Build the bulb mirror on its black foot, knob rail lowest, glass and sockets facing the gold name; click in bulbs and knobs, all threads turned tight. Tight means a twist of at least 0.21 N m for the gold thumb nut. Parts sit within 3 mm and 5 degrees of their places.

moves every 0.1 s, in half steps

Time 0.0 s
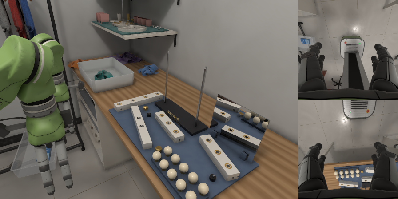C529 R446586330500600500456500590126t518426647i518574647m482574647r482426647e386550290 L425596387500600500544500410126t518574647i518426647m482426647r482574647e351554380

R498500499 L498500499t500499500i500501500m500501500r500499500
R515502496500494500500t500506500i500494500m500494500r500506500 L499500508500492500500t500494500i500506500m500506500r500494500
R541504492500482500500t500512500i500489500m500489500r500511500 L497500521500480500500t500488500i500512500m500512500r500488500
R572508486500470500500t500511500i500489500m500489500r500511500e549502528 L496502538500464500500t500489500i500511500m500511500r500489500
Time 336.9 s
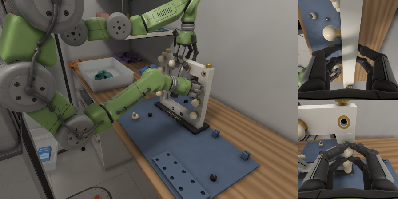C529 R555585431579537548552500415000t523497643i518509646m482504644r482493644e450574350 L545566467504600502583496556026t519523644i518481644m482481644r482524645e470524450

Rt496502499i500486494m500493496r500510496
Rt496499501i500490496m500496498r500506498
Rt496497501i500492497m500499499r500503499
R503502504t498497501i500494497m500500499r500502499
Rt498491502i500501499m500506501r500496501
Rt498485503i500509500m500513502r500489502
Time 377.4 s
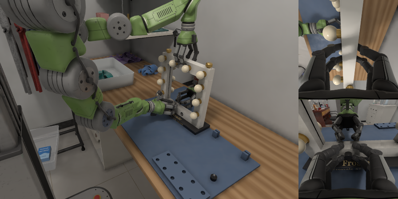C529 R535631471579530554557500418019t518483647i518518647m482517646r482482647e460580372 L546566467505600502582495556026t519523644i518481644m482481644r482523645e471525450

Rt500493500i500507500m500501498r500500498
Rm500502499r500498498
Ri500503500m500502500r500498499
R502502501m500503500r500497500
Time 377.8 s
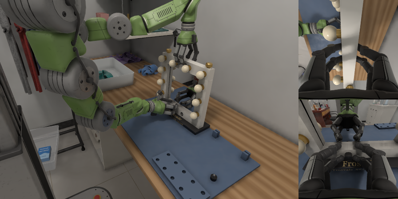C529 R535631471579530554557500418032t518476647i518524647m482520645r482480645e460580373 L546566467505600502582495556026t519523644i518481644m482481644r482523645e471525450

Rm500504501r500496501
R497502498r500497502
R491502492
R485502489r500499501
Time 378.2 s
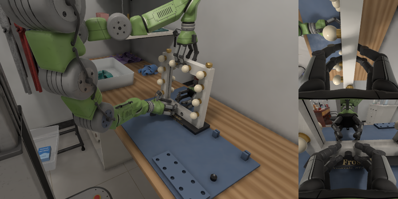C529 R534631470579530554557500418032t518476647i518524647m482523646r482476647e459580371 L546566467505600502582495556026t519523644i518481644m482481644r482523645e471525450

R485502489
R489502491
hold
hold
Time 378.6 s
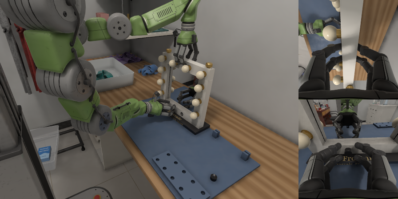C529 R531631468579530554557500418032t518476647i518524647m482523646r482476647e458581369 L546566467505600502582495556026t519523644i518481644m482481644r482523645e471525450

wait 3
Rt500506500i500495500m500496501r500505500
hold
Rt500506500i500495500m500496500r500505500
Rt500506500i500495500m500494500r500505500
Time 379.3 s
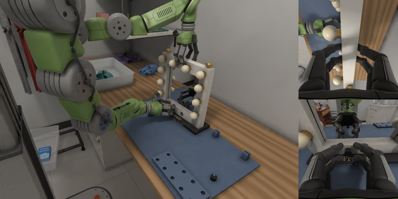C529 R531631468579530554557500418021t518482647i518519647m482520647r482481647e458581369 L546566467505600502582495556026t519523644i518481644m482481644r482523645e471525450

Rt500506500i500495500m500494500r500505500
Rt500506500i500495500m500495500r500505500
Ri500495500m500494500r500505500
Rt500501499i500499499m500498499r500502499
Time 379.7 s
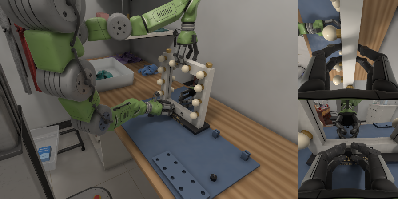C529 R531631468579530554557500418008t518489647i518514647m482513647r482487647e458581369 L546566467505600502582495556026t519523644i518481644m482481644r482523645e471525450

Rt500510495i500486494m500486494r500514494
Rt500501500i500498500m500498500r500502500
R503502502t500505498i500492497m500491497r500508497
R506504506t500508497i500488495m500488495r500512495
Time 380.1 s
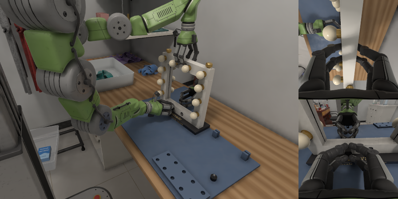C529 R532631468579530554557500418000t518493645i518508645m482507645r482493645e458581369 L546566467505600502582495556026t519523644i518481644m482481644r482523645e471525450

R508504507t500497502i500502502m500503502r500497502
Rt500496502
hold
Rm500503501
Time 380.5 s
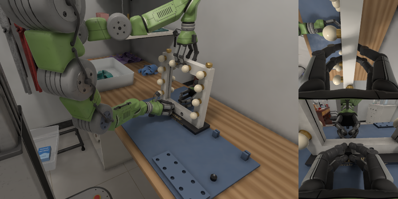C529 R532632469579530554557500418003t518490647i518509647m482508646r482491646e459580370 L546566467505600502582495556026t519523644i518481644m482481644r482523645e471525450

Rm500503501
hold
Rm500503501r500498501
R505500503
R512500507r500498501
R520500514r500497501
R526498519m500503501
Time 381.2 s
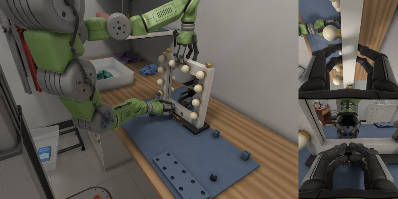C529 R533632469578530554557500418003t518490647i518509647m482509645r482491645e459580370 L546566467505600502582494556026t519524644i518481644m482481644r482524645e471525450

R531498522
hold
Rm500503503
R520498514m500503504r500497504
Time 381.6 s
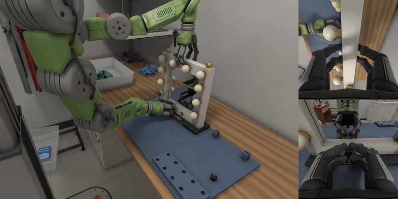C529 R533632470578531554557500418003t518490647i518509647m482510644r482490645e459580371 L546566467505600503582494556026t519524644i518481644m482482644r482524645e471525450

R514498508
R507498504
R505500503m500504504
R505500503r500496503
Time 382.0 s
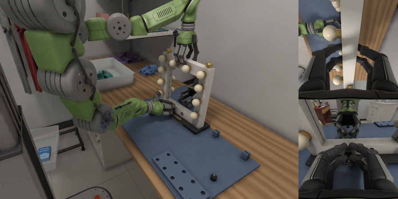C529 R533632469578530554557500418003t518490647i518509647m482509647r482491647e459580370 L546566467505600502582494556026t519524644i518481644m482481644r482524645e471525450

hold
Rm500505502
Rm500506502
R502500501r500495502
R485494489
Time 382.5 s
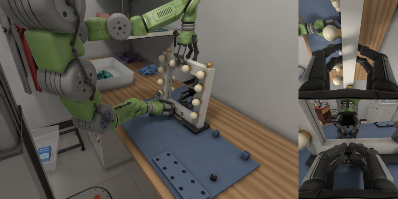C529 R532631469579530554557500418003t518490647i518509647m482510648r482490648e459580370 L546566467505600502582494556026t519524644i518481644m482481644r482524645e471525450

R473488471501504498500t500498500i500503500m500507501r500494501
R486490439501518498500t500492500i500508500m500506498r500493498
R511492415502532501500t500487500i500513500m500509498r500490498
R532496399502542501500t500487500i500514500m500510498r500489498
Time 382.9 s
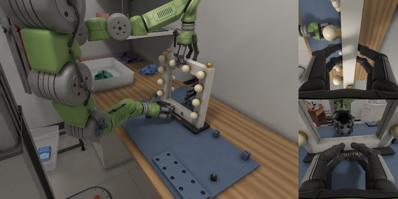C529 R530629457584530545546501411018t518483647i518516647m482518647r482482647e455582362 L546566467505600502583494556026t519524644i518481644m482481644r482524645e471525450

R541498390500548500500
R542498388499550502500r500496500
R543498387501552503500
R546498386502552501500
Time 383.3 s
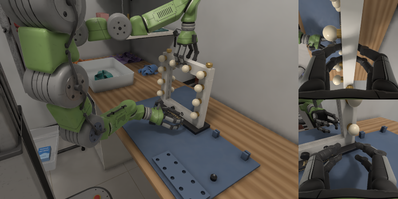C529 R539628432594531513513502401035t518474647i518526647m482526646r482474647e454582357 L546566467505600502582494556026t519524644i518481644m482481644r482524645e471525450

R546498386499552502500
R545498388499552502500
R545498388499550502500
R546498386499550502500
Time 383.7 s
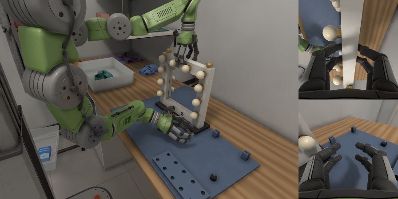C529 R549628407592532479477502403036t518474647i518526647m482526646r482474647e455582357 L546566467505600502582494556026t519524644i518481644m482481644r482524645e471525450

R546496386499552502500
R548496387499552502500
R548498387499552502500
R547496389500550500500
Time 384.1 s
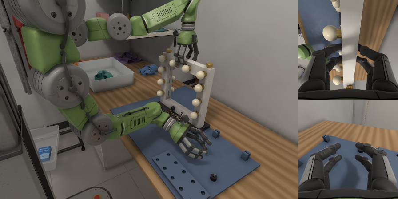C529 R558627381578534447443502418036t518474647i518526647m482526646r482474647e461581361 L546566467505600502582494556026t519524644i518481644m482481644r482524645e471525450

R543500398500546500500
R530514430499532502500
R517522461499518502500
R506516485
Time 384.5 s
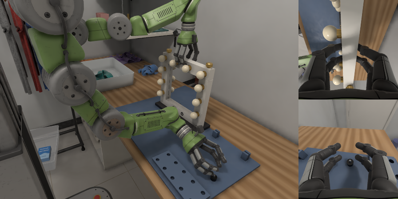C529 R564629365563534430425501434036t518474647i518526647m482526646r482474647e469579365 L546566467505600502582494556026t519523644i518481644m482481644r482524645e471525450

hold
R500502500
hold
hold
R502504501
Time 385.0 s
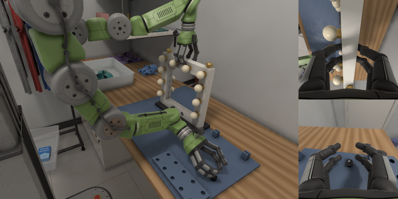C529 R564630364562534429425501434036t518474647i518526647m482526646r482474647e469579365 L546566467505600502582495556026t519524644i518481644m482481644r482524645e471525450

R500520500
R499538497497500501500
R499540497
R500532500
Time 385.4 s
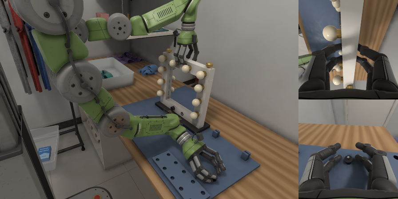C529 R564637363562533429425500434036t518474647i518526647m482526646r482474647e472579367 L546566467505600502582495556026t519523644i518481644m482481644r482524645e471525450

hold
R499506502
hold
Rt500503500i500497500m500498500r500503500
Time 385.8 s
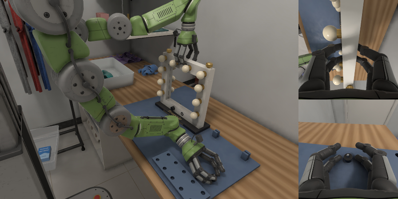C529 R564638364562533429425500434035t518474647i518526647m482526646r482474647e473578368 L546566467505600502582495556026t519523644i518481644m482481644r482524645e471525450

R502500501t500505500i500495500m500495500r500506500
Rt500505500i500495500
Rt500505500i500495500m500496500r500506500
Rt500504500i500495500m500496500r500505500
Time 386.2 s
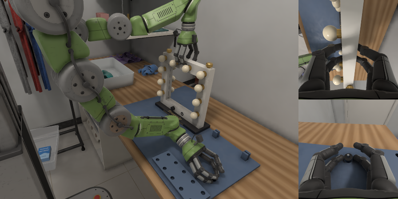C529 R564638364562534429425500434023t518481647i518520647m482521646r482481647e473578368 L546566467505600502582495556026t519524644i518481644m482481644r482524645e471525450

Rt500501500i500499500m500498500r500501500
Rt500510497i500486495m500486496r500514495
Rt500519492i500473488m500473488r500527487
Rt500521489i500470484m500468483r500533482
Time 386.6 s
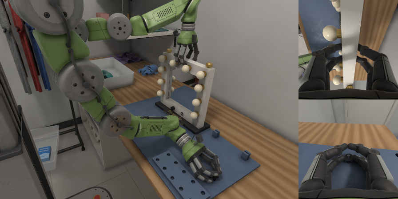C529 R564638364562534429425500434000t518493643i518504641m482517646r482484646e473578368 L546566467505600502582494556026t519524644i518481644m482481644r482524645e471525450

Rt500491504i500511505m500499501r500499501
Rt500490504
Ri500512505
hold
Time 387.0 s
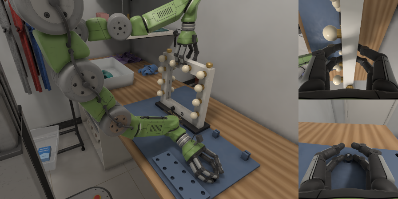C529 R564638364562534429425500434016t518484646i518516646m482519647r482482647e473578368 L546566467505600502582495556026t519524644i518481644m482481644r482524645e471525450

hold
Rm500497499
hold
Rr500502499
R500498500m500496499
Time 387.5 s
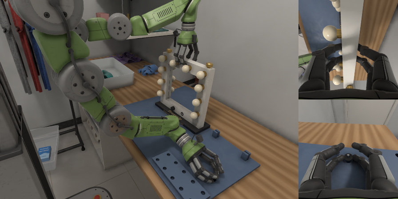C529 R564638364562534429425500434017t518483646i518516647m482518647r482481647e473578368 L546566467505600502582495556026t519523644i518481644m482481644r482524645e471525450

hold
Rr500503499
hold
Rr500504499
R499488502m500496499
